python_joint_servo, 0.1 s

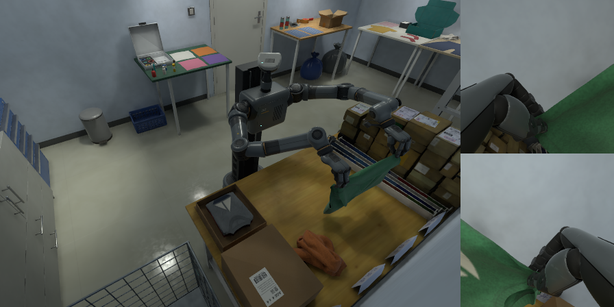R joints 72 49 -48 93 35 -74 58, 745 -134 342, 39 -2 -92, 92 -5 39, 0, tips 17 36 124, 24 51 125, 6 54 126, -13 48 121. L joints 82 67 -58 71 -110 50 -155, 766 233 343, 40 -2 -92, -91 6 -40, 0, tips 17 -36 125, 24 -51 125, 6 -50 125, -13 -47 121. Torso joints 547. Base. Camera 1049 -859 1103, -63 38 -68, 52 85 0
right.servo_j([1.257, 0.848, -0.846, 1.625, 0.603, -1.294, 1.020])
right.gripper.move(0.000)
right.move_thumb(0.017, 0.036, 0.124)
right.move_index(0.024, 0.051, 0.125)
right.move_middle(0.006, 0.054, 0.126)
right.move_ring(-0.013, 0.048, 0.121)
left.servo_j([1.436, 1.162, -1.017, 1.244, -1.924, 0.871, -2.697])
left.gripper.move(0.000)
left.move_thumb(0.017, -0.036, 0.125)
left.move_index(0.024, -0.051, 0.125)
left.move_middle(0.006, -0.050, 0.125)
left.move_ring(-0.013, -0.047, 0.121)
torso.move(0.547)
base.move(0.000, 0.000, 0.000)

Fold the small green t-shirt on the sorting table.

right.servo_j([1.298, 0.846, -0.858, 1.583, 0.590, -1.249, 1.011])
right.move_thumb(0.020, 0.066, 0.110)
right.move_index(0.022, 0.032, 0.116)
right.move_middle(0.006, 0.043, 0.120)
right.move_ring(-0.012, 0.048, 0.120)
left.servo_j([1.464, 1.152, -1.010, 1.224, -1.954, 0.859, -2.681])
left.move_thumb(0.021, -0.068, 0.110)
left.move_index(0.022, -0.032, 0.117)
left.move_middle(0.006, -0.041, 0.120)
